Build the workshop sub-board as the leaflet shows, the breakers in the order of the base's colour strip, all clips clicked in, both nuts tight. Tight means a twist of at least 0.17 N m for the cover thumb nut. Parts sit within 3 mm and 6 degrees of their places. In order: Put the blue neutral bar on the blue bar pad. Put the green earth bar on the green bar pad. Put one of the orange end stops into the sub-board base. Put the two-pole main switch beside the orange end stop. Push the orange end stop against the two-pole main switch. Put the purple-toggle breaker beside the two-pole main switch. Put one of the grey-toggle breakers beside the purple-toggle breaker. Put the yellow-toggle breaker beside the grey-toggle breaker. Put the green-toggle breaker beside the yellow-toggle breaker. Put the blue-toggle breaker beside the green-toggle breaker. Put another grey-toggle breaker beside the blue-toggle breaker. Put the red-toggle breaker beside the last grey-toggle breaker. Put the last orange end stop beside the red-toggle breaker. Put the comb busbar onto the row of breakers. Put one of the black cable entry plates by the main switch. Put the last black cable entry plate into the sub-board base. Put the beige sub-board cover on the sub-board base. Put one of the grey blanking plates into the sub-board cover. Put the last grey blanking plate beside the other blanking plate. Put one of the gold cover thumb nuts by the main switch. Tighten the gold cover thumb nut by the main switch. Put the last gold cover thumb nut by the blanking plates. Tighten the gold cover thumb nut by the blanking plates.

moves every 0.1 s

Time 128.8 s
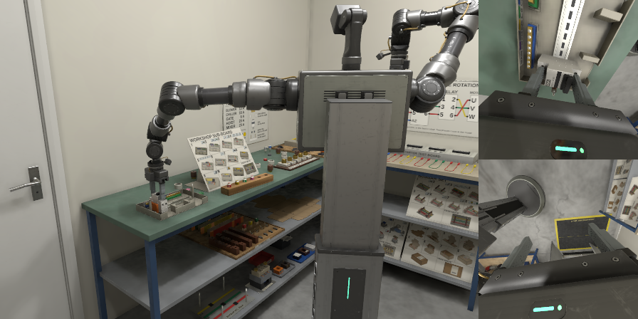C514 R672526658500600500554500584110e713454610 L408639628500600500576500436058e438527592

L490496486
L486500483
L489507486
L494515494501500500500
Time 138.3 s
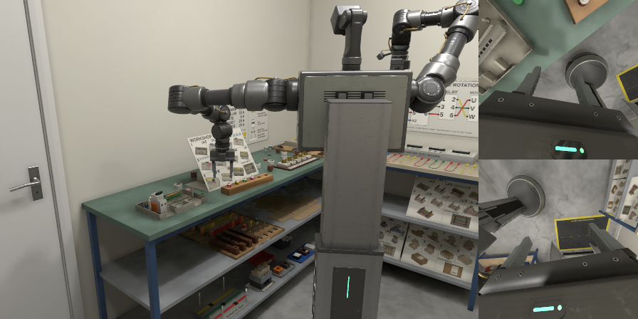C514 R672526659500600500554500584110e713455611 L479624653500600500600500498065e442531614

B522500490
B528500487
B534499484
L501500501 B540499482
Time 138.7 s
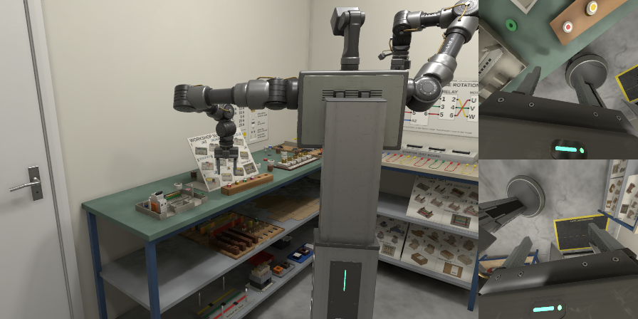C514 R677526668500600500557500582110e717455618 L484624669500600500600500495065e445531631

B545499482
B549499481
L501500502 B553499478
B558499475
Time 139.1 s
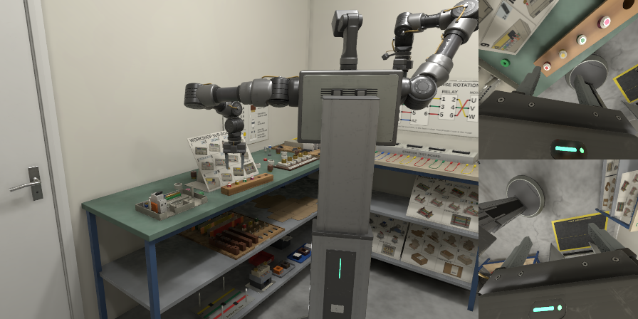C514 R686526682500600500562500579110e723455631 L494624695500600500599500489065e453531659

L501500501 B561499474
B565498472
B568498470
B571498470
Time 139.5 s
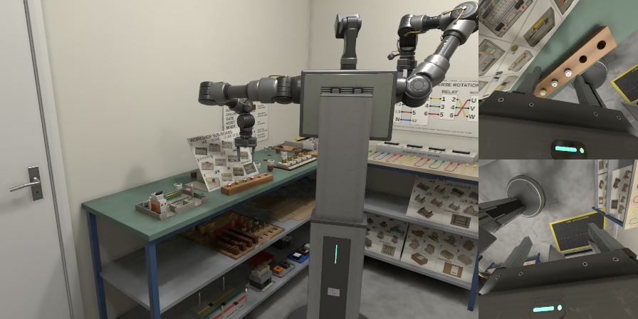C514 R699526701500600500568500573110e732455646 L509624729500600500598500481065e465531697

B573498470
R501500500 B576498468
Le500496502 B576498467
R501500499 B578498467
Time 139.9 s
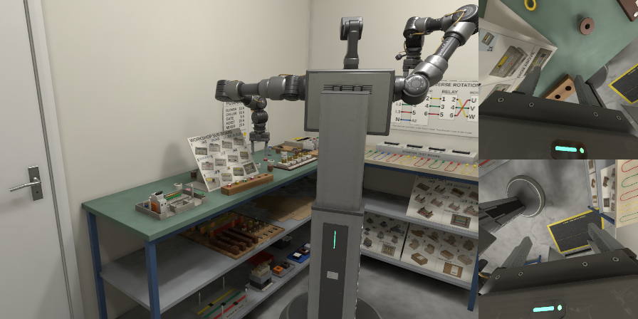C514 R714526719500600500573500568110e744455664 L526625762500600500596500473065e483530739

B578497467
B578497467
B578497467
B577498469
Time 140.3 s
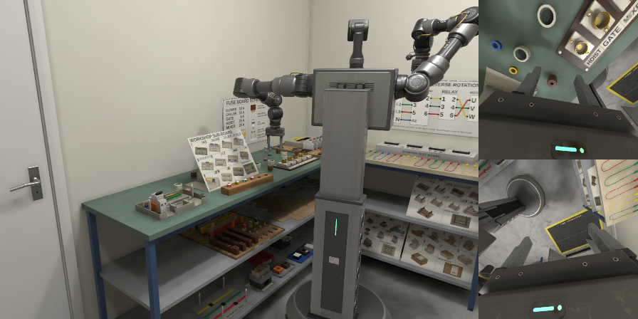C514 R737526741500600500580500559110e759454681 L555625805500600500593500463065e506530781

B576498468
B574498469
B572497469
B569498471
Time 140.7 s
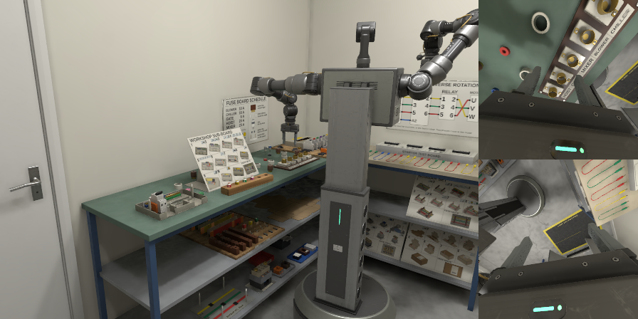C514 R758526758500600500586500552110e774454696 L583625838500600500589500454065e531530819

B566498472
B563498475
B559498475
B556498478
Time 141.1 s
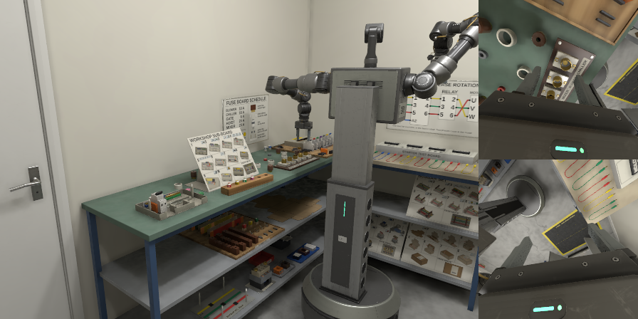C514 R777526770500600500589500545110e788454707 L609625864500600500585500448065e556530849

B551499479
B546499481
R499500499 L499499498 B540499483
R498499498 L498499498 B535499485
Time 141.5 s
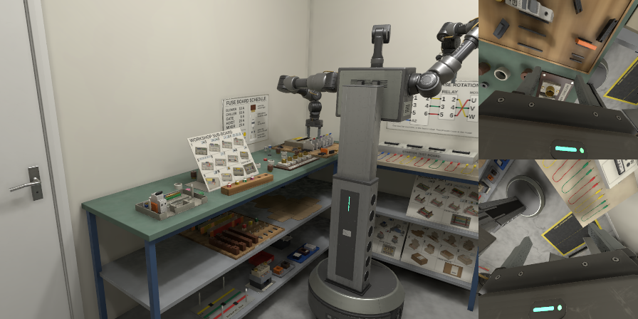C514 R791526778500600500592501540110e799454715 L627625881500600500582500443065e576530870

B531499488
B525499490
B520499493
B514499495
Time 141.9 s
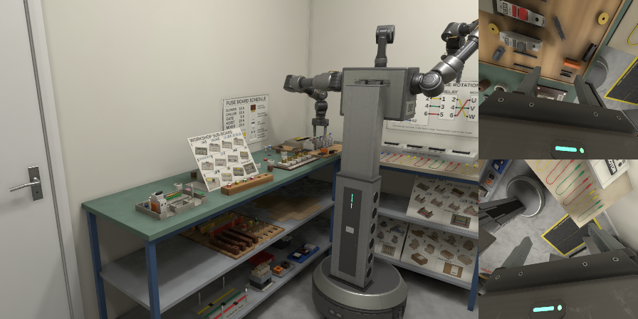C514 R800526783500600500593501537110e805454720 L641625892500600500580500440065e587530881

B508499497
hold
hold
hold
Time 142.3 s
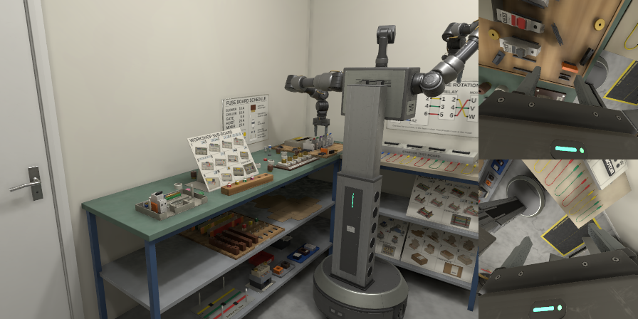C514 R802526784500600500593500537110e807454721 L642624893500600500580500440065e589530883

hold
hold
hold
hold
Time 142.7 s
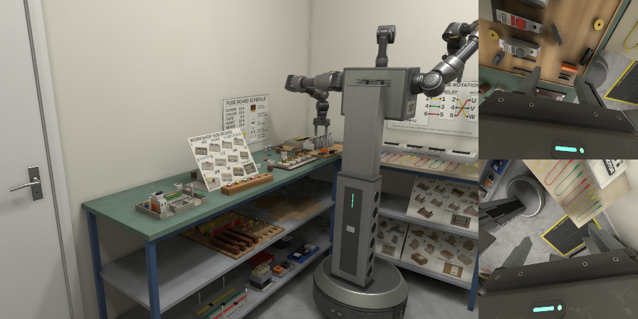C514 R802526784500600500593500536110e807454721 L643624893500600500580500440065e589530883

hold
hold
hold
hold
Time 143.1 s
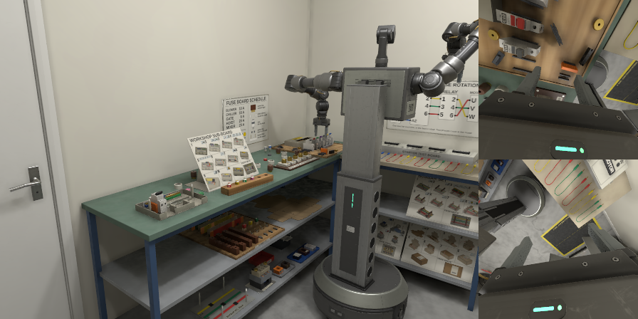C514 R801526784500600500593500536110e807454720 L643624893500600500580500440065e589530883

L501500509 B500500500
L501500519
L501500534500501500500
L501500545
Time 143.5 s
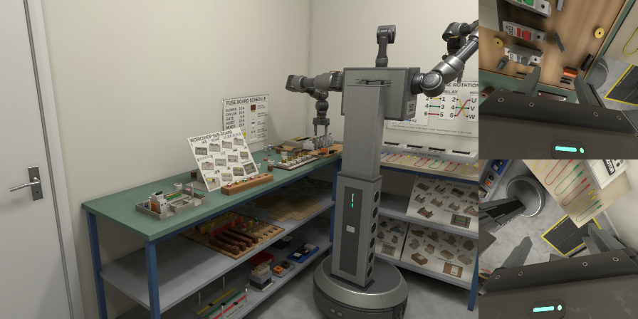C514 R802526784500600500593500536110e807454720 L643624900500600500579500439065e591530884

L502500553500502500500
L502499556
L502499556
L502499555501501500500
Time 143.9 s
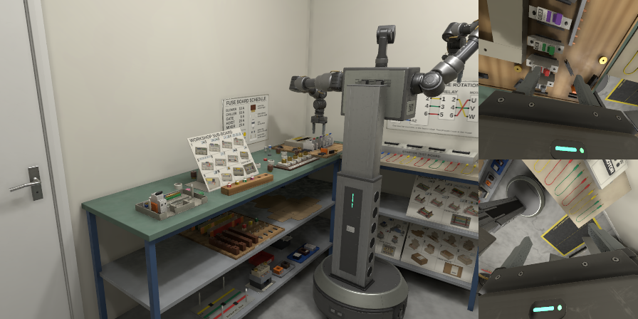C514 R802526784500600500593500536110e807454720 L644624921500600499578500438065e598531889

L502500551501502500500
L501500545
L501500532
L501499521
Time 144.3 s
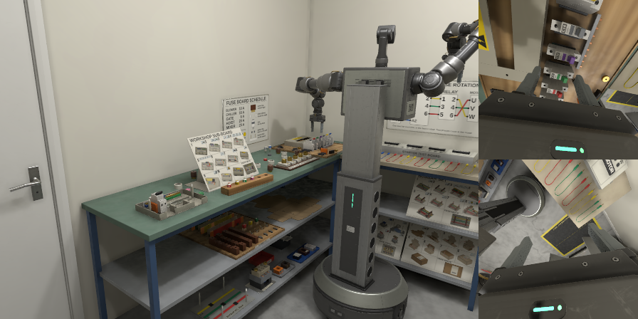C514 R802526784500600500593500536110e807454720 L644624939500600500577499437065e609533895

L500499510
hold
hold
hold
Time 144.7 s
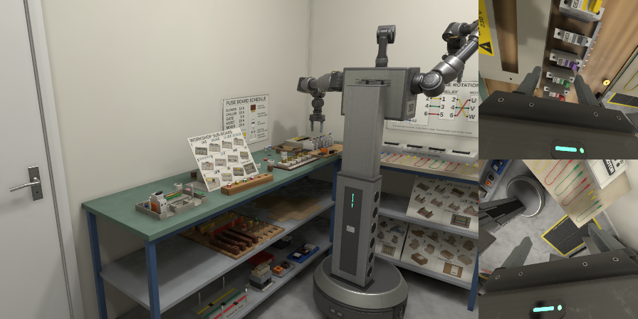C514 R802526784500600500593500536110e807454720 L644624941500600500577500437065e611533896

hold
hold
L504504500
L509508500500501500500
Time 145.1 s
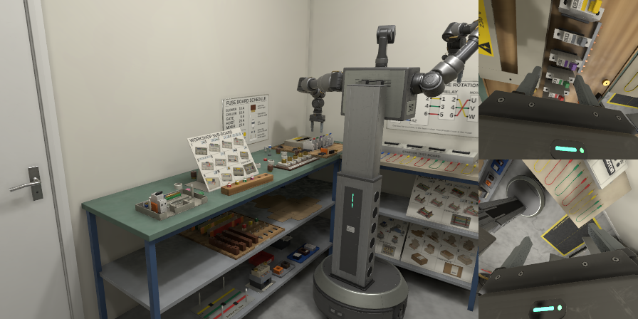C514 R802526784500600500593500536110e807454720 L645625941500600500577500437065e612534896

L514513499
L516516499
L511515500
L505511500
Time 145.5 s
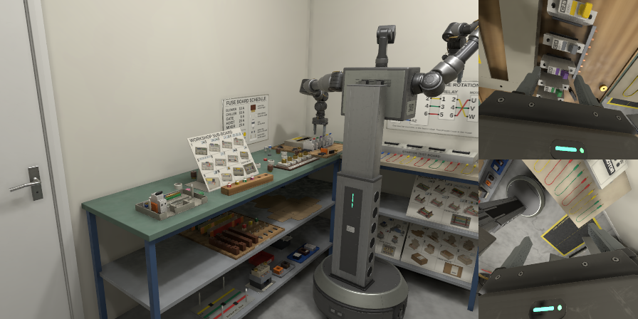C514 R802526784500600500593500536110e807454720 L650631941500600500577500436065e616537897

L500506500
hold
hold
hold
hold
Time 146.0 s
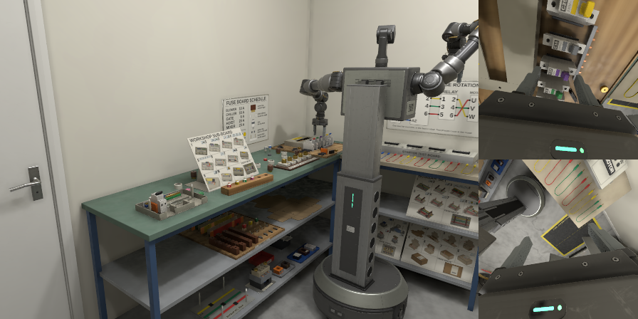C514 R802526784500600500593500536110e807454720 L650632941500600500577500436065e617538897

L501504500
L500509500
L500515500
L500517500
